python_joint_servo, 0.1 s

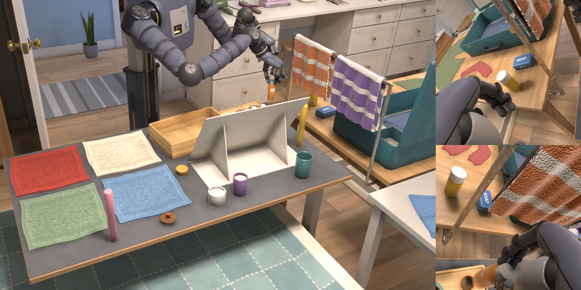R joints 64 12 -64 95 40 -83 41, 557 65 197, 0 -1 -100, 87 49 0, 13, tips 15 31 124, 23 59 125, 7 59 125, -10 43 56, -22 42 51. L joints 14 32 -10 143 19 -110 38, 429 250 203, 8 1 -100, -98 -17 -8, 42, tips 15 -18 124, 24 -75 125, 6 -75 125, -10 -40 66, -21 -39 59. Torso joints 731. Base. Camera 1304 -1603 1004, -44 72 -53, 85 53 3
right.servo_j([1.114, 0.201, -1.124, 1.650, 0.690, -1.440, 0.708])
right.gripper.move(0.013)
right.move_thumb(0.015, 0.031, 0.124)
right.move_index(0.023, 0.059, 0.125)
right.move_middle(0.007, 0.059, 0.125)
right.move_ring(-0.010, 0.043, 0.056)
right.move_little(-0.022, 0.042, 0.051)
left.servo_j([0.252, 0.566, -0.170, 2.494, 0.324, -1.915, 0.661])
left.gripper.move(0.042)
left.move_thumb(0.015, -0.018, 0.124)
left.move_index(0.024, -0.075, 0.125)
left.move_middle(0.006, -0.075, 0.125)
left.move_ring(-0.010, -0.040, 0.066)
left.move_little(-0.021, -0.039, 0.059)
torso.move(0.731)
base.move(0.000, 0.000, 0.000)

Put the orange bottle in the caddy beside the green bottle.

right.servo_j([1.086, 0.197, -1.139, 1.626, 0.660, -1.398, 0.706])
right.gripper.move(0.000)
right.move_thumb(0.016, 0.051, 0.118)
right.move_index(0.022, 0.049, 0.122)
right.move_middle(0.006, 0.050, 0.120)
left.servo_j([0.250, 0.566, -0.169, 2.493, 0.325, -1.913, 0.661])
left.move_ring(-0.010, -0.040, 0.065)
